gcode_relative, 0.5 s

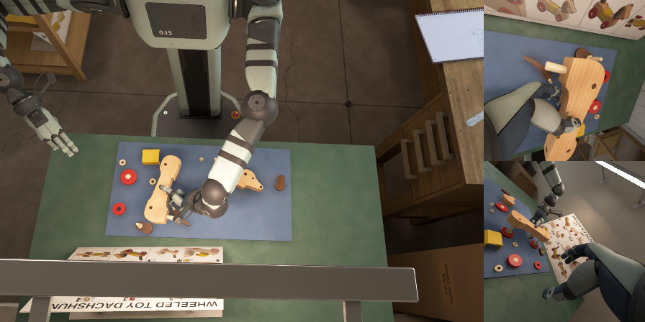R 420 -288 187, 26 22 -94, 72 60 34, 62, tips 13 2 104, 20 77 105, 5 76 105, -9 34 55. L 519 -43 81, -52 -84 -17, -22 -6 97, 28, tips 13 -17 105, 20 -58 105, 6 -56 105, -8 -36 47. Base. Camera 755 123 1065, -32 6 -95, -1 100 6

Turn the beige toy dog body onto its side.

T1 G91 G1 X0.0 Y0.0 Z0.0 A0.0 B0.0 C0.0 S62.2
T2 G91 G1 X-0.4 Y1.3 Z4.1 A-0.9 B0.3 C1.0 S12.8
